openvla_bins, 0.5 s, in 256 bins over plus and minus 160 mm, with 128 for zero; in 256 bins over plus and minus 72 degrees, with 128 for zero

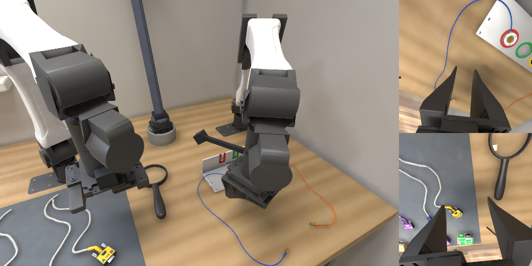R -187 108 462, -1 82 58, 88 -27 39, 75. L 76 129 499, -1 81 58, 69 -41 59, 30. Camera 453, 0 -83 -56

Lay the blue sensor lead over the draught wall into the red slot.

128 128 128 128 128 128 255 110 153 127 128 124 125 102
